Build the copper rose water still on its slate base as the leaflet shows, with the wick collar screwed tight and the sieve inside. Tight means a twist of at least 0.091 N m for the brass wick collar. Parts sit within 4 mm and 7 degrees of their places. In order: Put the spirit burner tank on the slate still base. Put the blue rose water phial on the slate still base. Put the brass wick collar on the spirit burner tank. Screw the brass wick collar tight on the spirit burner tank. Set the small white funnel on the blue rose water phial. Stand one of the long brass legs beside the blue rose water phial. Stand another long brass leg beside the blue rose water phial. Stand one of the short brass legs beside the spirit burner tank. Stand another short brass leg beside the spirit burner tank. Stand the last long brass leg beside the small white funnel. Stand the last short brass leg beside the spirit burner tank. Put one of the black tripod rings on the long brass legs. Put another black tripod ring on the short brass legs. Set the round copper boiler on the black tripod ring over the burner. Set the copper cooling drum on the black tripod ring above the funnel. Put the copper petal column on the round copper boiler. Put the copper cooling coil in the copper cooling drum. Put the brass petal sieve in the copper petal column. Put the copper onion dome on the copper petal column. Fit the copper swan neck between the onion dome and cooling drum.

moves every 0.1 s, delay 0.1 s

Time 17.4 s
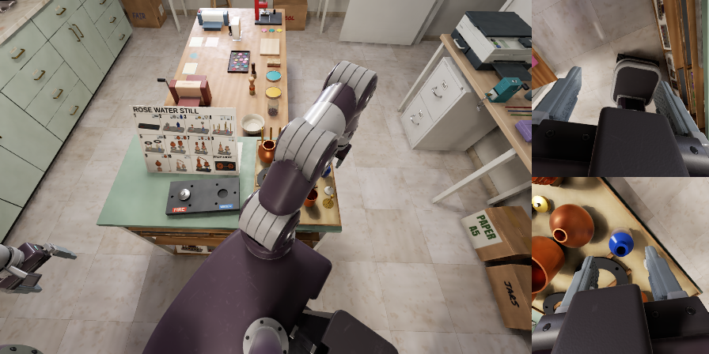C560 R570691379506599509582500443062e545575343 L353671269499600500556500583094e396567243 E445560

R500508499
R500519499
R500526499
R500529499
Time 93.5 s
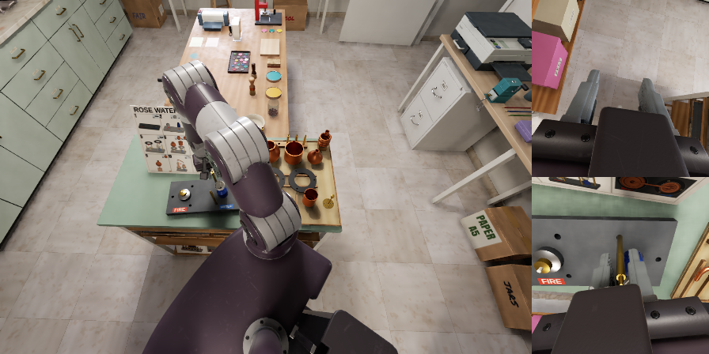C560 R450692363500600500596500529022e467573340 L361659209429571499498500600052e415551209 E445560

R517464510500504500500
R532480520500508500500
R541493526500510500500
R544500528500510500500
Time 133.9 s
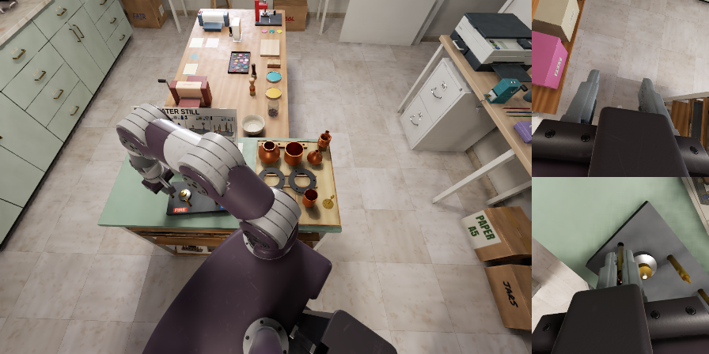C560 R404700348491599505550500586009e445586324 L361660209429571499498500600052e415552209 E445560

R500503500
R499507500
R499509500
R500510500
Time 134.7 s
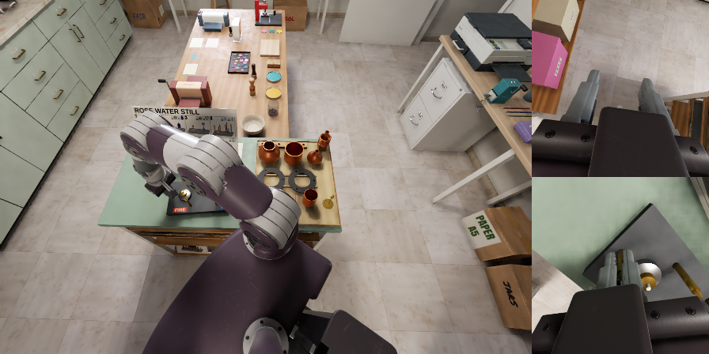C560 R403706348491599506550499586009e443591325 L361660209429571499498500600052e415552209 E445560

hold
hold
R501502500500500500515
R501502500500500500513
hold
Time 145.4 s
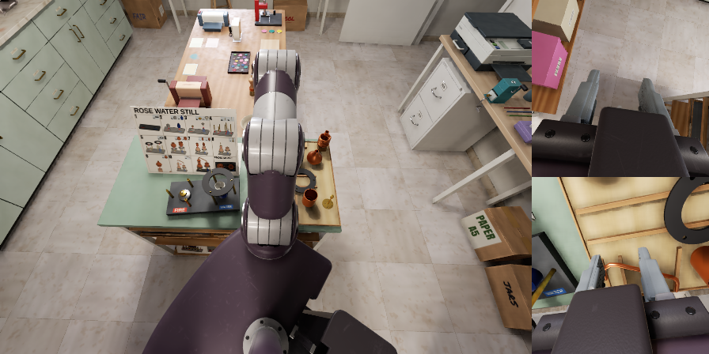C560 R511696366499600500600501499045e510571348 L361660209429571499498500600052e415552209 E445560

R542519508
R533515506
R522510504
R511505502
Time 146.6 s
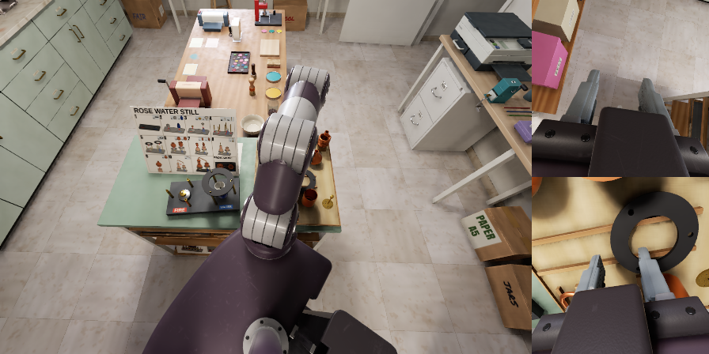C560 R531706370500600500600500498045e525581351 L361660209429571499498500600052e414552209 E445560

hold
R500507500
R501515500
R501518500
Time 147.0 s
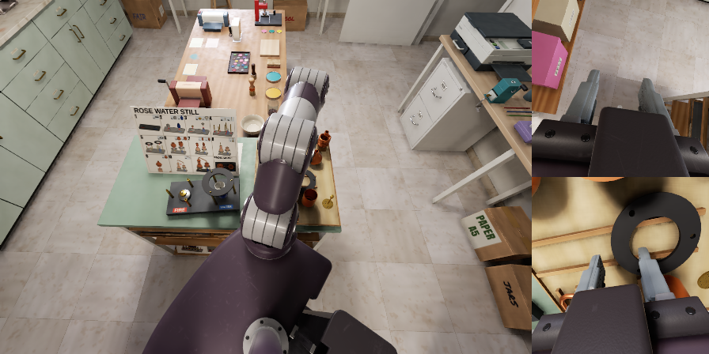C560 R531708370500600500600500498045e525582352 L361660209429571499498500600052e415552209 E445560

R501517500
R500514500
R500510499
R500505499
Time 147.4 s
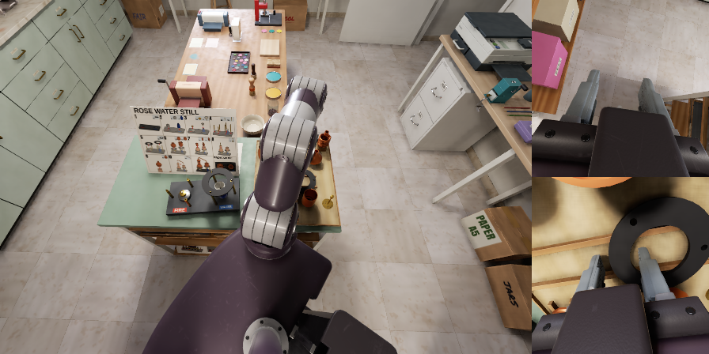C560 R531715370500600500600500498045e526589353 L361660209429571499498500600052e414552209 E445560

R500501499
hold
R500499499500499500460
R500499499500499500460
R500499499500500500460
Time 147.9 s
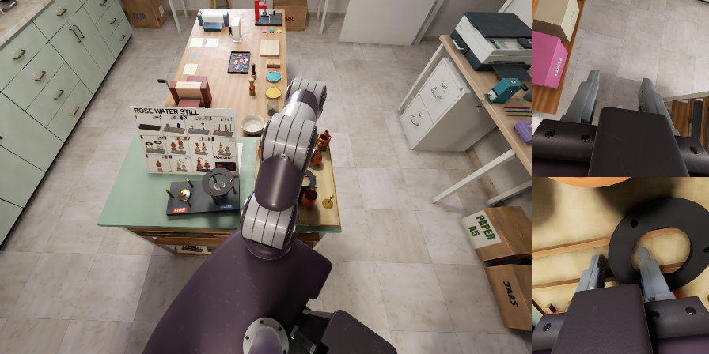C560 R531716370500600500600500498040e526591354 L361660209429571499498500600052e414552209 E445560

hold
hold
hold
R500486499
R500471499
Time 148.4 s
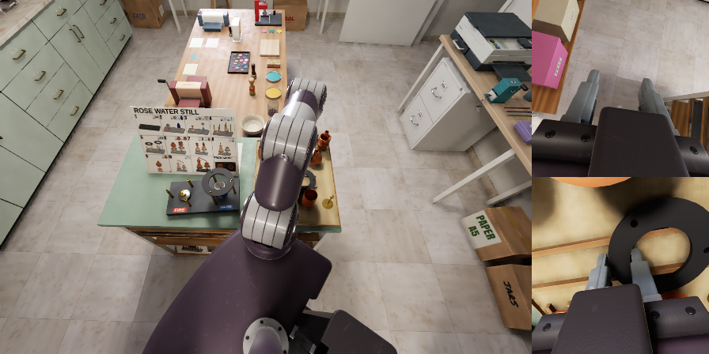C560 R531716370500600500600500498028e526591354 L361660209429571499498500600052e414552209 E445560

R500458499
R497450498500499500500
R485452495500496500500
R471460492499493500500
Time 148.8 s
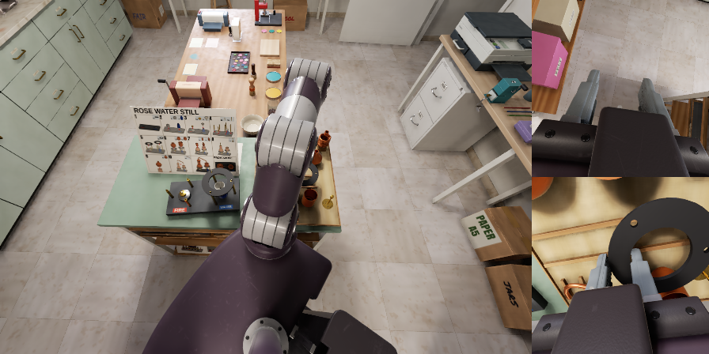C560 R530697370500600501600500499028e524576349 L361660209429571499498500600052e414552209 E445560

R459471489499489500500
R451480487500486501500
R448484486500484501500
R449485486499484501500
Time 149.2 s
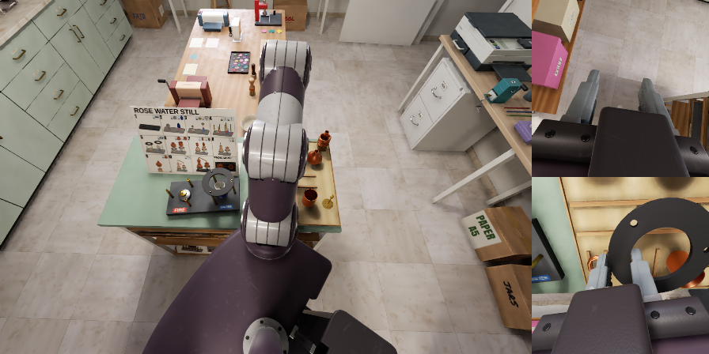C560 R512686365500600501599499516028e512563342 L361660209429571499498500600052e415552209 E445560

R450485486499483501500
R449484486500482501500
R448485486500482501500
R449487486500482501500
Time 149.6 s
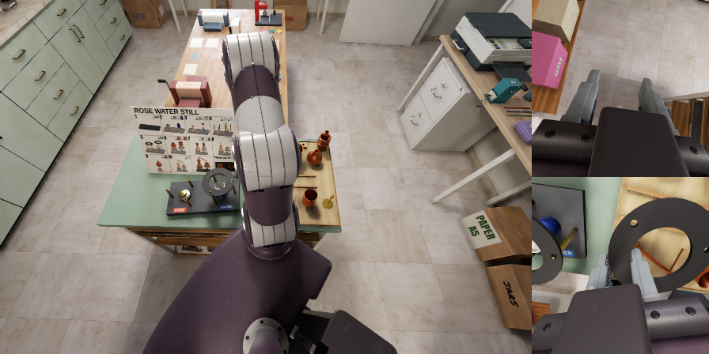C560 R490680359501600501591499541028e497557336 L361660209429571499498500600052e415552209 E445560

R448490486500482501500
R447493486499482501500
R447496486499483501500
R447498486500483501500
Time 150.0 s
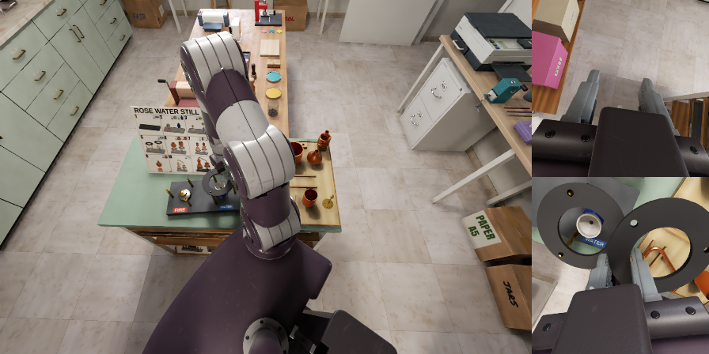C560 R468676353501600501578499563028e483555330 L361660209429571499498500600052e415552210 E445560

R447499485500484501500
R447499486500485501500
R447501486500487501500
R448504486499488501500
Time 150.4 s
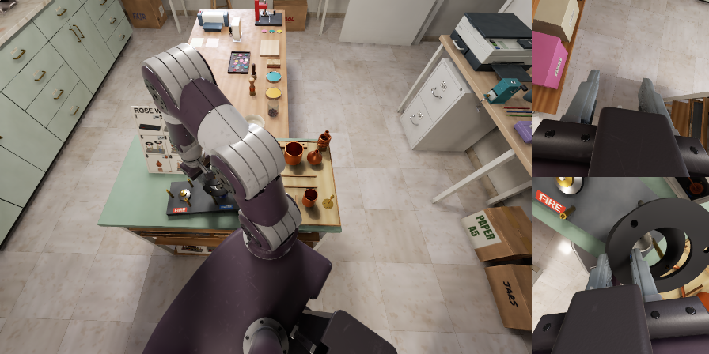C560 R445676347501600501561499579028e470557324 L361660209429571499498500600052e415552210 E445560

R449510486499489501500
R450515487500490502500
R452521487500491502500
R456524488500493501500
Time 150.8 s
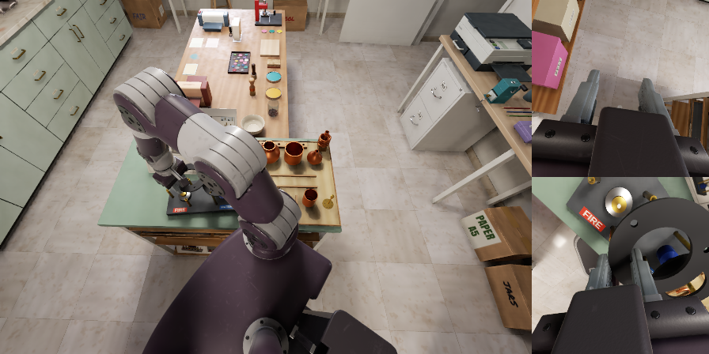C560 R423682341500600500548500588028e457564321 L361660209429571499498500600052e415552209 E445560

R470525492501495501500
R484523496
R495514498
hold
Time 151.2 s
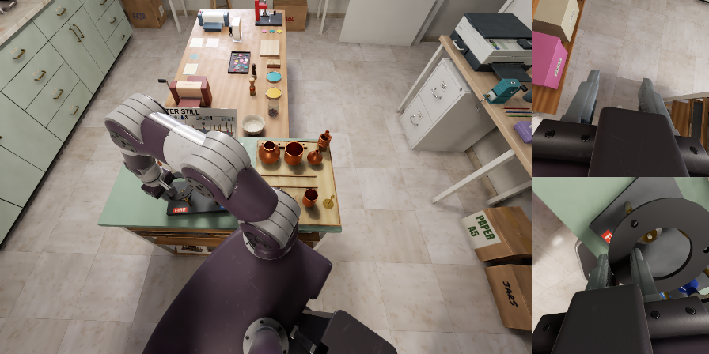C560 R412692338500600501543499590028e448576320 L361660209429571499498500600052e416552209 E445560

hold
hold
hold
hold
hold
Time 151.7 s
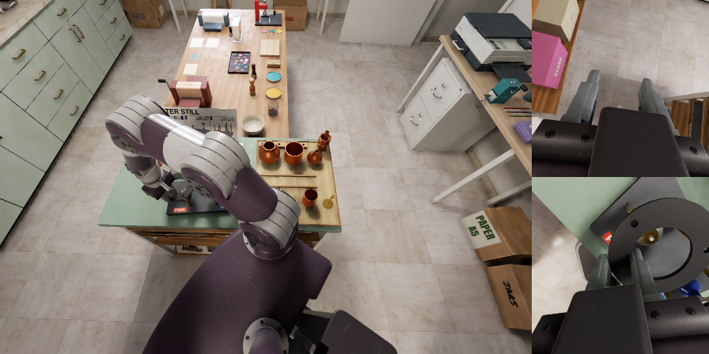C560 R412693338499600501543500590028e447577320 L361660209429571499498500600052e415552209 E445560

R501499501
hold
hold
hold
R501504499500499500500
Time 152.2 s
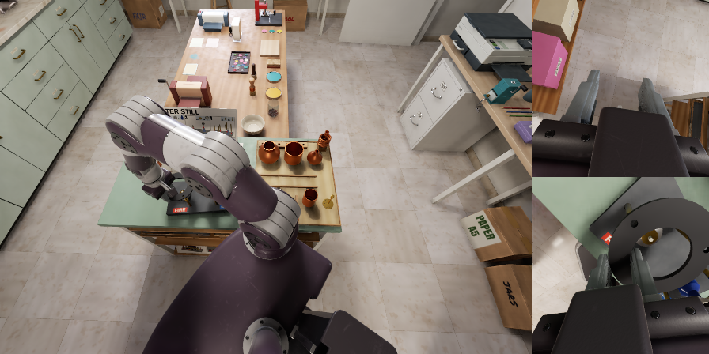C560 R412693338499600501543500590028e447577320 L361660209429571499498500600052e415552209 E445560

R502508498499499500500
R502509499
R501509500
R501509500
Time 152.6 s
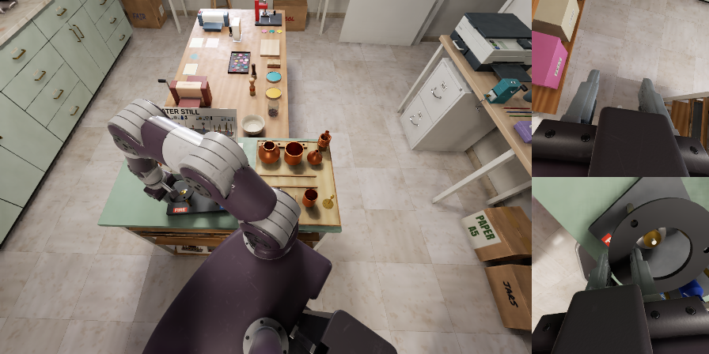C560 R412697338500600500542501591028e446581321 L361660209429571499498500600052e415552209 E445560

R501507500
R502504500
hold
R501499499
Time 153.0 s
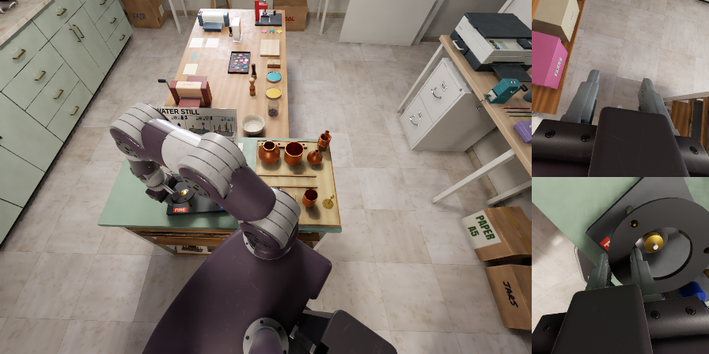C560 R412699338500600500542500591028e445582321 L361660209429571499498500600052e415552209 E445560

R501499499500500500500
hold
R501499500
R501500500500500500514
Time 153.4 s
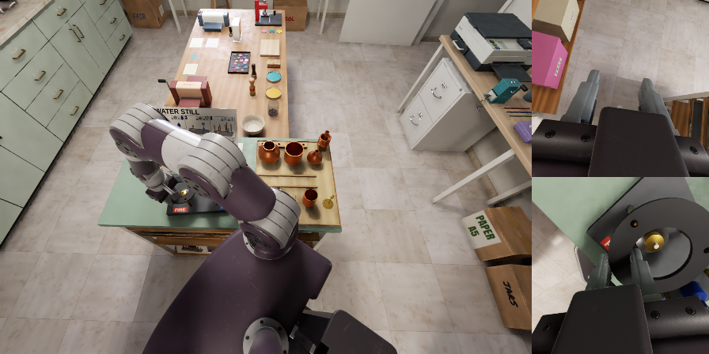C560 R412699338500600500542500591028e445582321 L361660209429571499498500600052e415552209 E445560

hold
hold
hold
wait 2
R503487502
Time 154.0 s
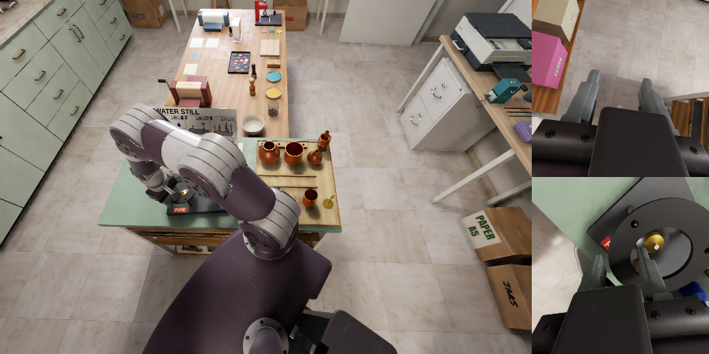C560 R412700338500600500542500591042e445583321 L361660209429571499498500600052e415552209 E445560

R507474504500502500500
R519469511500506500500
R530469519500509500500
R537474525500512500500
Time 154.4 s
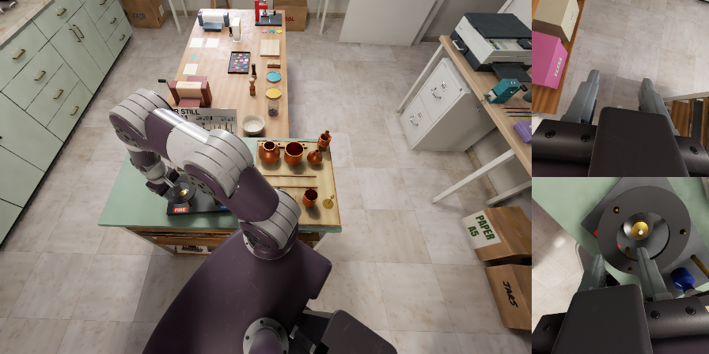C560 R418689342499600500547500588042e450575322 L361660209429571499498500600052e415552210 E445560

R541479527500514500532
R543484528500515499500
R544488529500515499500
R544492530500516499500
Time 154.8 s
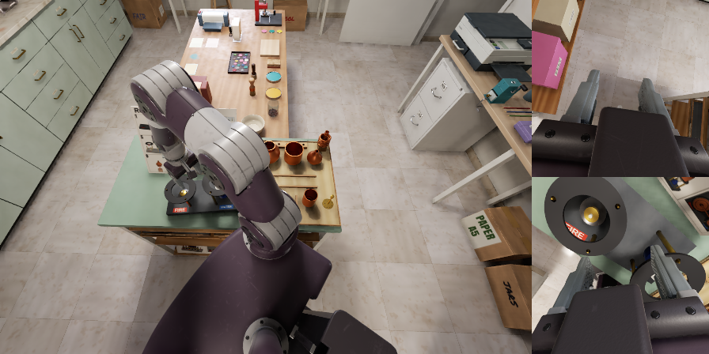C560 R434681353499600500564501577074e461565327 L361660209429571499498500600052e415552209 E445560

R545494529500516499500
R545495529500517499500
R545496529500517499500
R544496529501517499500
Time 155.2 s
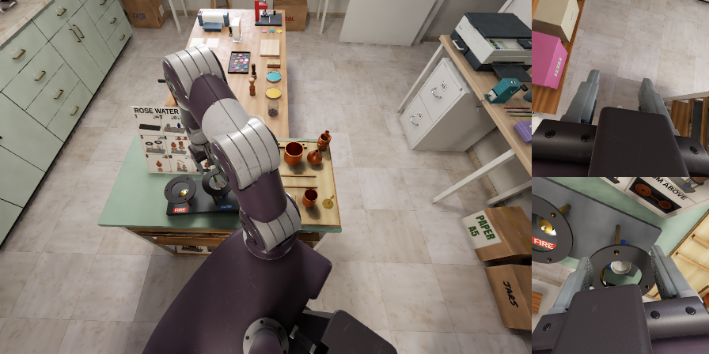C560 R453679366499600499581501559074e473562334 L361660209429571499498500600052e415552209 E445560

R544496529501516499500
R544497529500516499500
R545498530500516499500
R545500530501516499500
